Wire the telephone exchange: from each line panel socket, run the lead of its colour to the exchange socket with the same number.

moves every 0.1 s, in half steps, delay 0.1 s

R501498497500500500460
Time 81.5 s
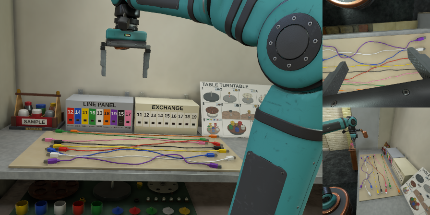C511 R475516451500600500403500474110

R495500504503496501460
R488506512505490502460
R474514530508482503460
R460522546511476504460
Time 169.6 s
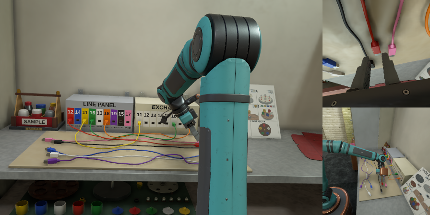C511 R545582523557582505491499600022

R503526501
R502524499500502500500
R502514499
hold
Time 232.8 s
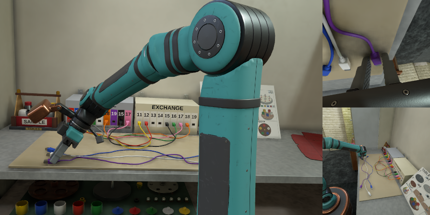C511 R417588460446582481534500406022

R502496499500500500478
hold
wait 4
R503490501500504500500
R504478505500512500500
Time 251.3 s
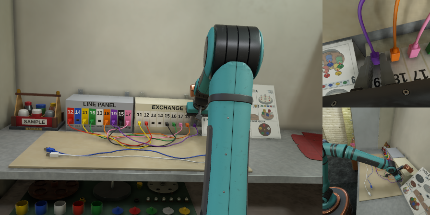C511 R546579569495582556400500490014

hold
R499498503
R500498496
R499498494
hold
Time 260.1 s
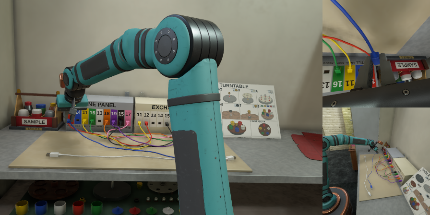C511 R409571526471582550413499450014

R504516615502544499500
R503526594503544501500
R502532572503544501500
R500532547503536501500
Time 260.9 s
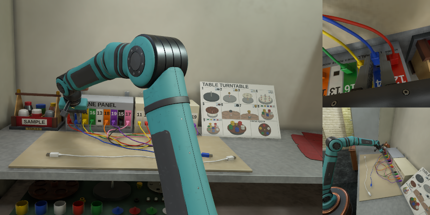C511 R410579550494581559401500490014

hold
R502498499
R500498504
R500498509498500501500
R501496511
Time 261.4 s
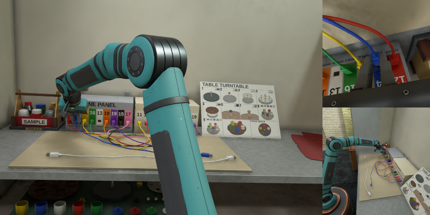C511 R410579551494581559400500490014

R502496513
R500496513
R500496513
R500498513
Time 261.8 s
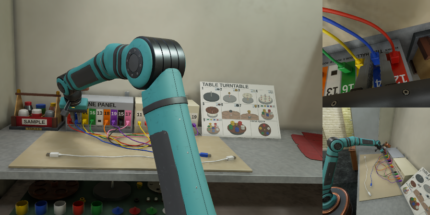C511 R409579553494581558400500490014

R501498515
R499498516
R500498518
R499498521
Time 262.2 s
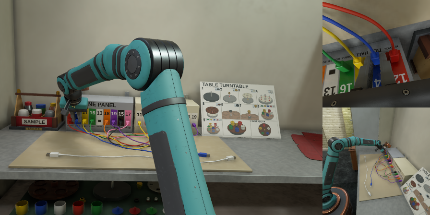C511 R409579554494582557400500490014

R500498522
hold
hold
R502498504
R503498496
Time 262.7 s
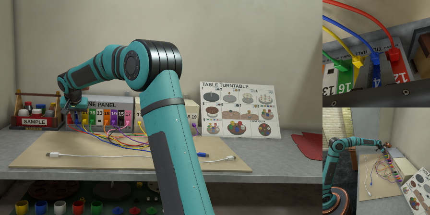C511 R409578555495582556400500491014

R502498495
hold
hold
R504496498
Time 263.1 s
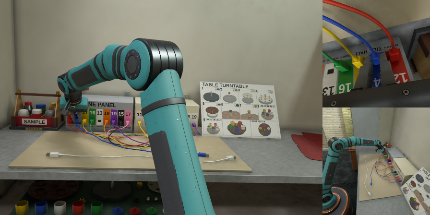C511 R409579555494581558400499490014

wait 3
R503496496500500500510
R503496496500500500508
hold
hold
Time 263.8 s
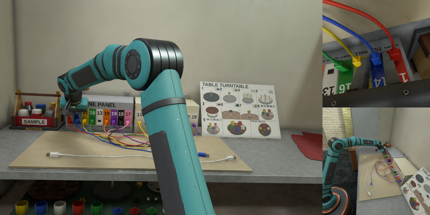C511 R409579555494581558400500490022

hold
R504492494500506500500
R506484486500514500500
R517474472500524500500
R534466459500534500500
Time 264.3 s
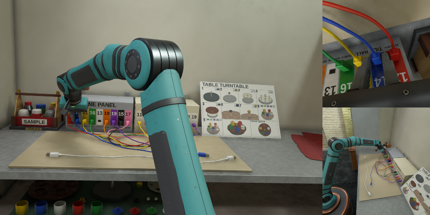C511 R409578554496581558400500493022

R560462449500542500500
R583462442500544500500
R604466439500546500500
R616472437499544498500
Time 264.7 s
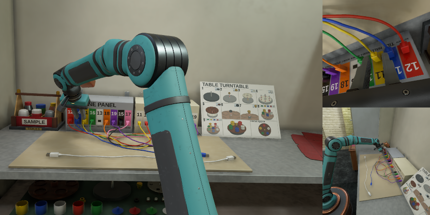C511 R417573547508581558401499515022

R625478438499546498500
R629484440499546498500
R632488443499546498500
R633490445497544499500
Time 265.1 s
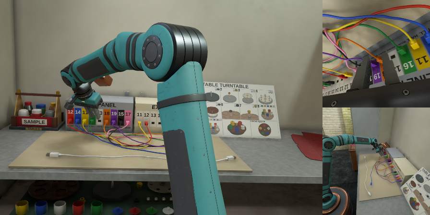C511 R437569536523581554408499540022

R634492447497544499500
R636494446497546499500
R635498448499546498500
R635500448499546498500
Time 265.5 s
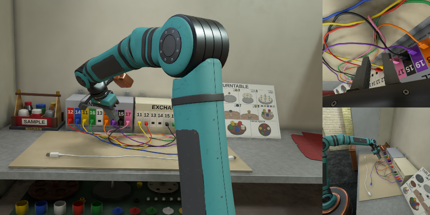C511 R459568527536582545422499562022

R636502450500544500500
R636504450500546500500
R636504450497546499500
R636506450497546499500
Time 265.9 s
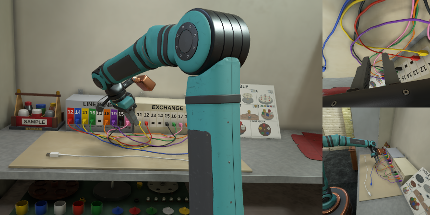C511 R481568518546582535441499581022

R637508452497544499500
R636512450499544498500
R635514453500544500500
R634518451500546500500
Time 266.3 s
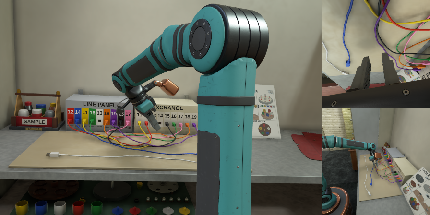C511 R501569511553582523461499592022

R634520451498546501500
R632522452497546499500
R621526455497546499500
R603526461499544498500
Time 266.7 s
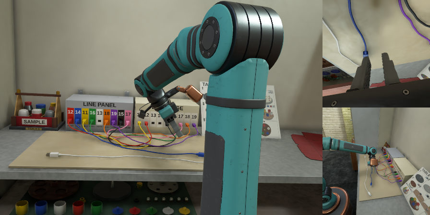C511 R526573502556582506490500599022

R578524469499538498500
R556518478499530498500
R533512486500520500500
hold
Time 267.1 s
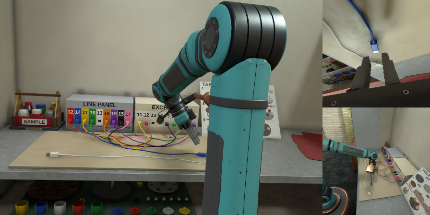C511 R541578496557582493513500599022

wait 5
R499498498
hold
hold
R505512497
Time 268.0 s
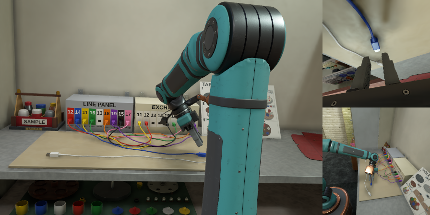C511 R543578495556582490518500598022

R511526499
R513538498
R511542499
R505536497
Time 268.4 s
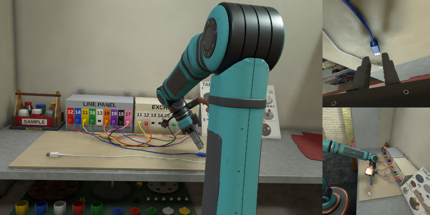C511 R544582495556582490518500598022

R504528498
R501516497
hold
R499500498
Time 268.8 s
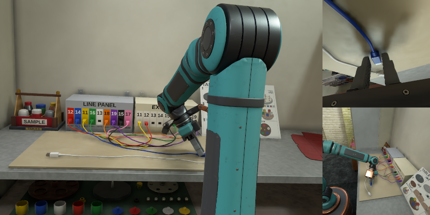C511 R545588495556582490518500598022

hold
hold
R499498498500500500478
hold
hold
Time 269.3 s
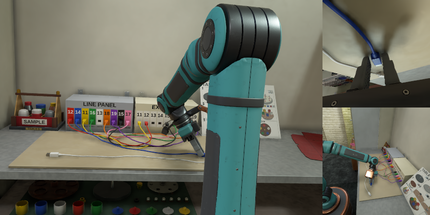C511 R545588495556582490518500598019

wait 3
R500492500500496500500
R497478504500490500500
R490464511500480500500
R481452525500468500500
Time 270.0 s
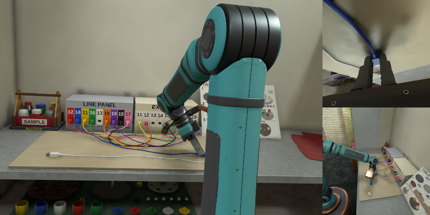C511 R545588495556582490517500599014

R471452536502458499500
R464456546502454499500
R461462552502452499500
R460466555500452500500
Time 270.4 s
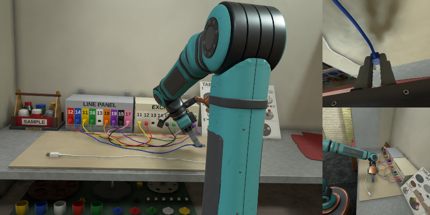C511 R541580501557582503494500600014

R459472557500450500500
R457474558503450501500
R458478560503450501500
R455480559503452501500
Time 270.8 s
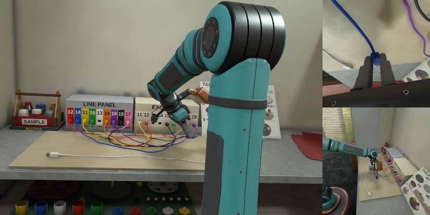C511 R535575510555582517469501595014

R456484561501452502500
R456486561501452502500
R456488561500450500500
R458490560502450499500
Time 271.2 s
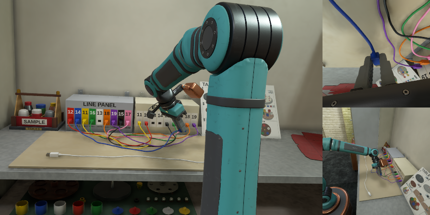C511 R526572522546582533441500581014

R457490563503450501500
R457492563503452501500
R457494563501452502500
R459498562501452502500
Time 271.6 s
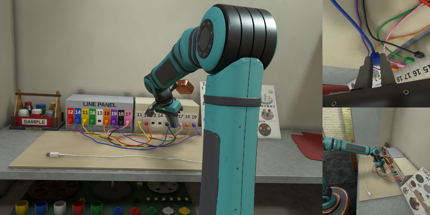C511 R519571533535582546420501560014

R460500564501450502500
R461502563503450501500
R462506565503452501500
R464512564501452502500
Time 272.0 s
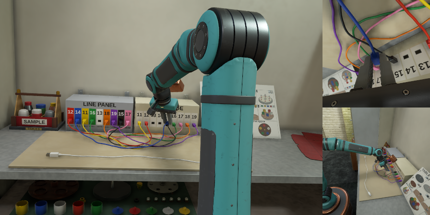C511 R513571542522582553408501538014

R468520562501452502500
R472528558501452502500
R480530547501458502500
R490528534501466502500
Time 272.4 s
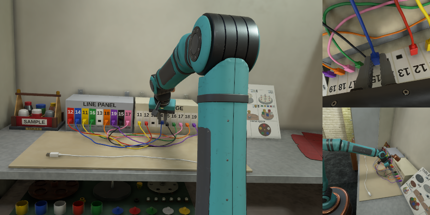C511 R506574555504582557400500507014

R496520520503478501500
R500508509502488499500
R501502502
hold
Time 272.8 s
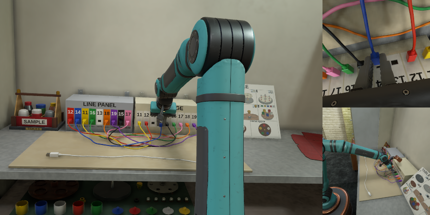C511 R505579560495582558400500491014

hold
hold
R500498500
R499498503501500502500
R499498507
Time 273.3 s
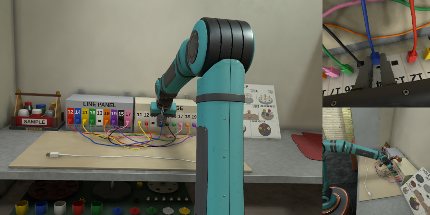C511 R505579560495582557400500490014

R498496510
R497496512
R497496512
R497496512
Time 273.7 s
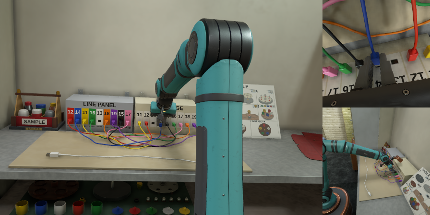C511 R505579562494581558400500490014

R498498514
R498498514
R499498516
R497498517
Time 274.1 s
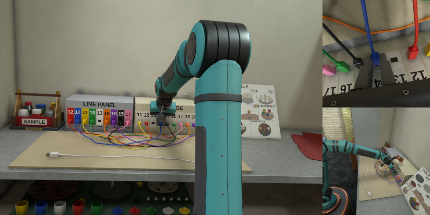C511 R505579563494582557400500490014

R499500521
R498500519
hold
hold
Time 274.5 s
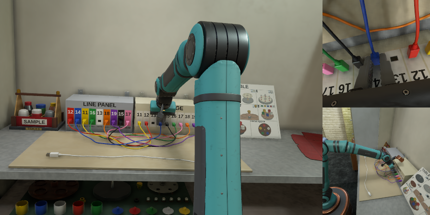C511 R505579565494582556400500490014

R499500503
R500500496
R501500493
hold
hold
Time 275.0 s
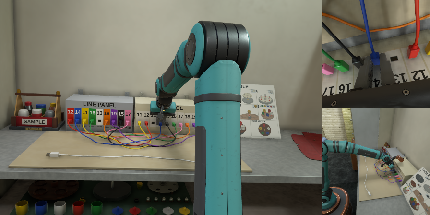C511 R505579565494581558400500490014

R501496497500500500500
hold
hold
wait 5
R501496497500500500510
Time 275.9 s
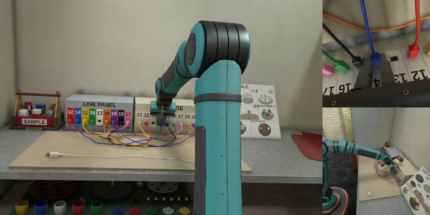C511 R505579565494581558401500490014

R501496497500500500508
hold
R499494494500496500500
R499488485500490500500
